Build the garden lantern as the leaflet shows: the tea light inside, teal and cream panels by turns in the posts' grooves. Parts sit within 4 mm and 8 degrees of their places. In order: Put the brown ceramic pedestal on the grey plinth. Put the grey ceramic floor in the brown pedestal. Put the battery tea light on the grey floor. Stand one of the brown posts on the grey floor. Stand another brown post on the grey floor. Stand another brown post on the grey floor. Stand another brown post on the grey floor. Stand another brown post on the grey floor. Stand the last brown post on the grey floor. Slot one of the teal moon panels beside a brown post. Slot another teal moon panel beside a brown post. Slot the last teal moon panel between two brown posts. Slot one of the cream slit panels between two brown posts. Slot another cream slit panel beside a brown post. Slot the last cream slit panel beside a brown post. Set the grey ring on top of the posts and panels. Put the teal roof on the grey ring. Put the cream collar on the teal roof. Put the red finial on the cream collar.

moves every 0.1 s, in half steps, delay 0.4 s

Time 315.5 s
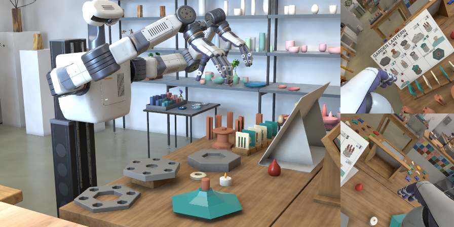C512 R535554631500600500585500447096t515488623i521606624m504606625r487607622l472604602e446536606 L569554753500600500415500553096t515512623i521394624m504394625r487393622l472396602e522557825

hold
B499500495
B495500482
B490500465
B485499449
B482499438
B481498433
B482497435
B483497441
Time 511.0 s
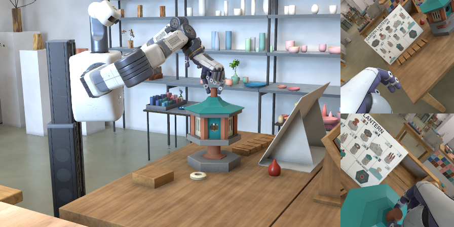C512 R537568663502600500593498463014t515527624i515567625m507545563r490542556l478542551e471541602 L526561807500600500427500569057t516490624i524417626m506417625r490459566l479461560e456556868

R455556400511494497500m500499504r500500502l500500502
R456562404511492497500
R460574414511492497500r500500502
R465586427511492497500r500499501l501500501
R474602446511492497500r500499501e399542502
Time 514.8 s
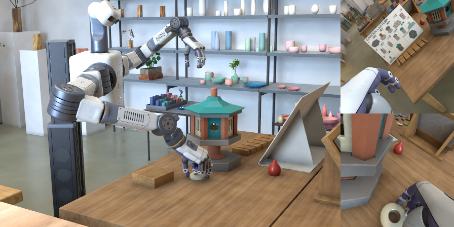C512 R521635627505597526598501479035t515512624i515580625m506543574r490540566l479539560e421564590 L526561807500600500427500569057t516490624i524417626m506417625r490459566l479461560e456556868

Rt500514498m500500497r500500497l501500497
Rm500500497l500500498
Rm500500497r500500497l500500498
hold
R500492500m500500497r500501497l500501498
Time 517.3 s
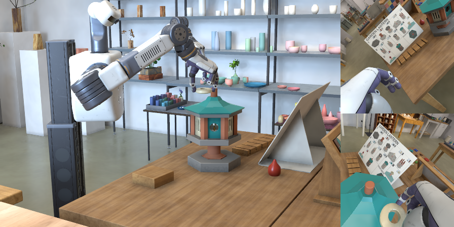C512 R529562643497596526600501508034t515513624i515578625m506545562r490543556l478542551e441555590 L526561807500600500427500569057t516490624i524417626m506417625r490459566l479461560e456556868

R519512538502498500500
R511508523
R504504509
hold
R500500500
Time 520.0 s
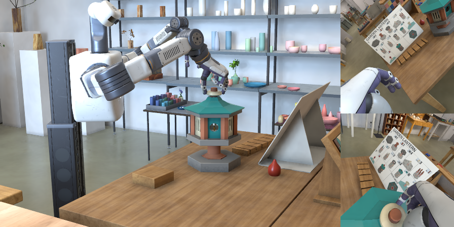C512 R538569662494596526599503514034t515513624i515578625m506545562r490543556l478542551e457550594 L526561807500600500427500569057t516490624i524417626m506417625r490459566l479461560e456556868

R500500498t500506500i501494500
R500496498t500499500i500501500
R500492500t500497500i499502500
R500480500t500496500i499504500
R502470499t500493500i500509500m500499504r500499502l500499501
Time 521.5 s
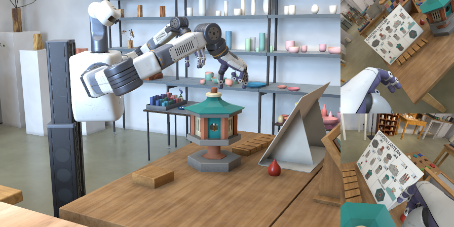C512 R555564651496595531600502507045t515506624i515587626m506544573r490539564l479538557e464547597 L526561807500600500427500569057t516490624i524417626m506417625r490459566l479461560e456556868

R557592461507516496500
R548598467507516496500
R538600472509516496500e510530502
R533600475509514498500e511530505
R528596478507512498500e513530505
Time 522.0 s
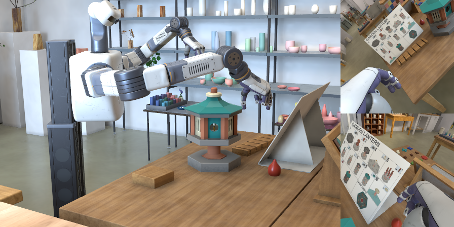C512 R574582640501592539600502494045t515506624i515587626m506543574r490540566l479539559e470552599 L526561807500600500427500569057t516490624i524417626m506417625r490459566l479461560e456556868

R525586482505510497500e515528508
R522572487505508497500
R519560488502506499500
R515544491
R510530494500502500500
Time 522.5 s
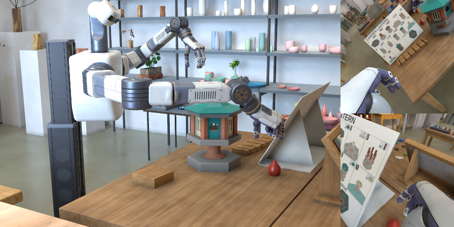C512 R583606633508589544598500482045t515506624i515587626m506543574r490540566l479539559e473560601 L526561807500600500427500569057t516490624i524417626m506417625r490459566l479461560e456556868

R505516495
hold
hold
hold
R500516502t500505500i500496500
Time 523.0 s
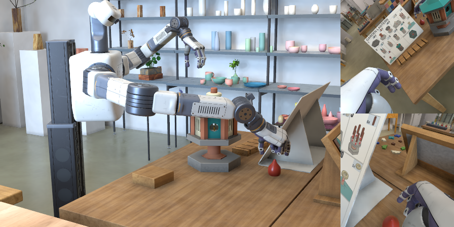C512 R587618631510588546598500479045t515506624i515587626m506543574r490540566l479539559e477565603 L526561807500600500427500569057t516490624i524417626m506417625r490459566l479461560e456556868

R501534502
R501548502i500496500
R501546502t500504500i500496500
R500542502t500504500i500496500
R500536502i500495500
R502526500t500503500i500495500
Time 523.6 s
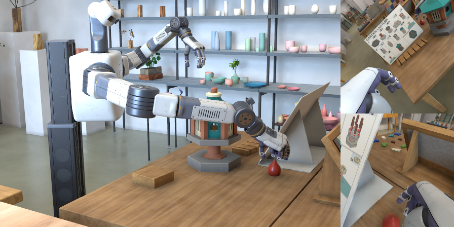C512 R587623631510589545598500479039t515510624i515584626m506543574r490540566l479539559e477567603 L526561807500600500427500569057t516490624i524417626m506417625r490459566l479461560e456556868

R502518500t500503500i500495500
R500508500t500504500i500494500
Rt500504500i500494500
Rt500504500i500494500
Rt500504500i500499500
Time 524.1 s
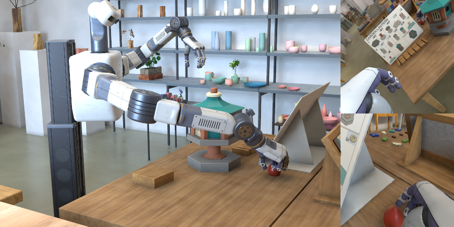C512 R587632632510588546598500479031t515514624i515577626m506543574r490540566l479539559e479571605 L526561807500600500427500569057t516490624i524417626m506417625r490459566l479461560e456556868

Rt500502500i500496499
Rt500507499i501491498m500500498r500500498l500500499
Rt501512498i502486497m500500497r500500497l501500497
Rt501513498i502486497m500500497
Rt501513498i502486497m500500497r500500497l501501497
Rm500500497r500500497l501500497
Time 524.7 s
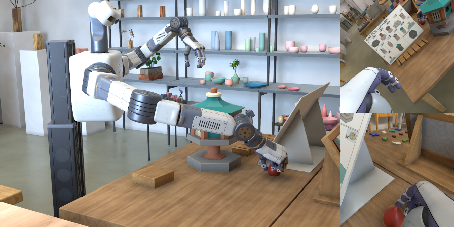C512 R587632632510588545598500479025t515518625i515573626m506543574r490540566l479539559e479571605 L526561807500600500427500569057t516490624i524417626m506417625r490459566l479461560e456556868

Rm500500497l500500498
R500492502m500500497r500500497l500500498
R498478501
R493454504500498500500m500500497r500501497l500501498
R485428509502496500500
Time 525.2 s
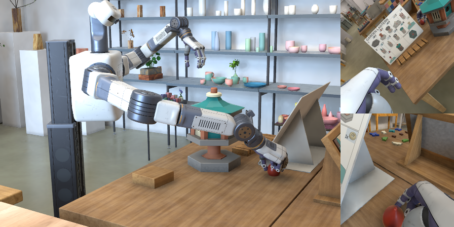C512 R587632632510589545598500479024t515519624i516571625m506543569r490540561l479539555e479571605 L526561807500600500427500569057t516490624i524417626m506417625r490459566l479461560e456556868

R476406515502494500500t501514497i501487497m500500497r500501498l500501498
R468394519500492498500e468456478
R466388522500488500500
R464386522500486500500m500501499r499501499l500501499
R466386522500486500500
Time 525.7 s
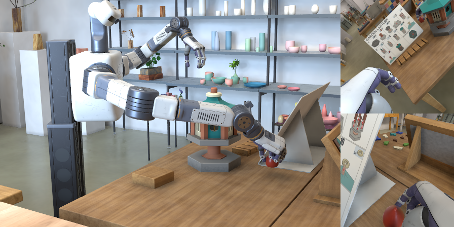C512 R585622633509588546598500480024t515519625i516571625m506544565r490541558l479540552e477568603 L526561807500600500427500569057t516490624i524417626m506417625r490459566l479461560e456556868

R464386522500486500500
R463386524502484500500
R461386525502484500500
R451396531500486500500e486466497
R438408540500486500500
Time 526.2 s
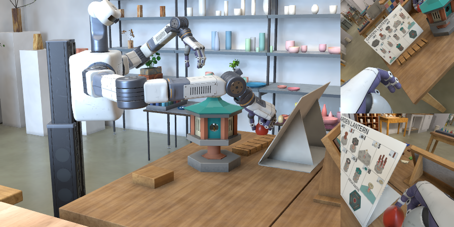C512 R576594638505588546600499490024t515519624i515571625m506544563r490542556l478542551e470559599 L526561807500600500427500569057t516490624i524417626m506417625r490459566l479461560e456556868

R426420548500486500500
R420424550502486500500
R420432550501486502500
R424442547501488502500
R433464545500490500500
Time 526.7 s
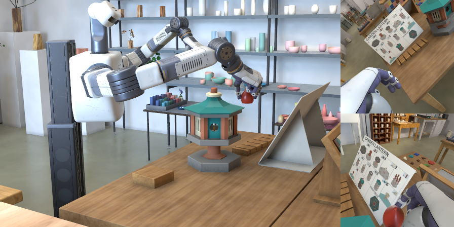C512 R564569646500588547600499502024t515519624i515571625m506544563r490542556l478542551e465552597 L526561807500600500427500569057t516490624i524417626m506417625r490459566l479461560e456556868

R439490538
R449508531
R464512522501498502500
R480508514
R492504506500498500500
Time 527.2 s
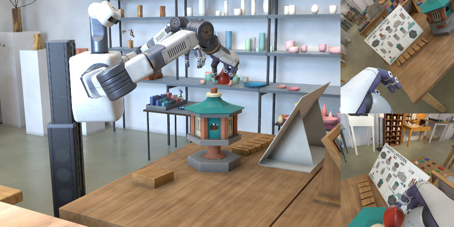C512 R545556658495588547599499512024t515519624i515571625m506544563r490542556l478542551e459549595 L526561807500600500427500569057t516490624i524417626m506417625r490459566l479461560e456556868

hold
hold
hold
R500502502
R500506502496500499500
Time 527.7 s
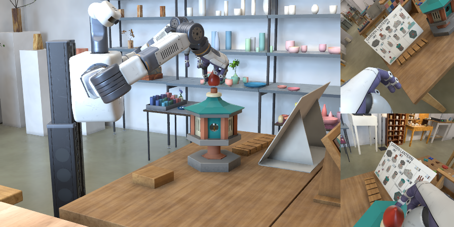C512 R538558662494588547599500513024t515519624i515571625m506544563r490542556l478542551e455551593 L526561807500600500427500569057t516490624i524417626m506417625r490459566l479461560e456556868

R500510502495500497500
R500512500
R498512500
R498512500
R500512500
R500512500t502514498r500501499
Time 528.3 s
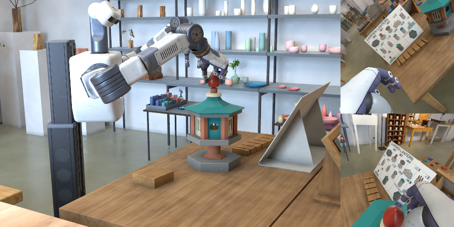C512 R538559662495589545599498513024t515519624i515571625m506544563r490542556l478542551e454551593 L526561807500600500427500569057t516490624i524417626m506417625r490459566l479461560e456556868

R500512500
R500512500
R500512500
R500512500
hold
